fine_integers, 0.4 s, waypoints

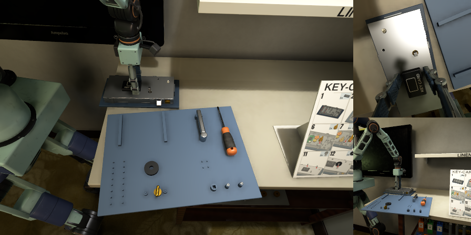R 284 300 62, -1 -1 -100, 16 -99 1, 58. Base. Camera 506 -229 613, -7 59 -81, 99 16 3
28415,29951,6158,31255,2440,-93,5834,0,0,0

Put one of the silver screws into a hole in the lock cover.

28647,29791,9158,31333,2522,-58,5839,1,8,0
